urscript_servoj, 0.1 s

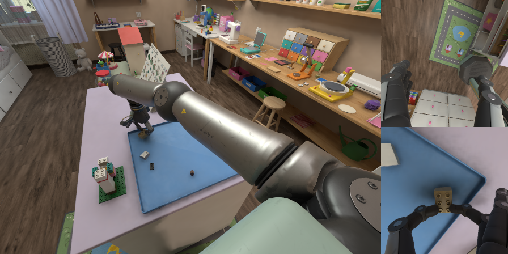R joints 93 -6 -140 25 -66 46 105, 719 -134 31, 0 0 -100, 91 42 0, 17, tips 0 -19 129, 23 97 134, 0 16 130, -23 98 134. L joints -7 139 -13 100 -58 44 -160, 422 557 250, 0 0 -100, 0 -100 0, 126, tips 0 76 145, 23 -74 147, 0 -74 147, -23 -74 147. Torso joints 642. Base. Head -32 43. Camera 126 -41 594, 62 -38 -69, -52 -85 0
servoj([1.6295, -0.1072, -2.4461, 0.4330, -1.1555, 0.8080, 1.8300]) # right
rq_move(220) # right
set_thumb([0.000, -0.019, 0.129]) # right
set_index([0.023, 0.097, 0.134]) # right
set_middle([0.000, 0.016, 0.130]) # right
set_ring([-0.023, 0.098, 0.134]) # right
servoj([-0.1235, 2.4215, -0.2188, 1.7406, -1.0079, 0.7627, -2.7841]) # left
rq_move(0) # left
set_thumb([0.000, 0.076, 0.145]) # left
set_index([0.023, -0.074, 0.147]) # left
set_middle([0.000, -0.074, 0.147]) # left
set_ring([-0.023, -0.074, 0.147]) # left
set_torso([0.642])
set_base([0.000, 0.000, 0.0000])
set_head([-0.5499, 0.7587])

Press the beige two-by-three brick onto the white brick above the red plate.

servoj([1.6768, -0.0784, -2.3661, 0.4851, -1.2150, 0.7534, 1.7909]) # right
rq_move(250) # right
set_thumb([0.000, -0.013, 0.125]) # right
set_index([0.023, 0.091, 0.139]) # right
set_middle([0.000, 0.006, 0.125]) # right
set_ring([-0.023, 0.091, 0.139]) # right
servoj([-0.1222, 2.4215, -0.2192, 1.7416, -1.0081, 0.7623, -2.7839]) # left
set_base([0.000, 0.000, -0.0003])
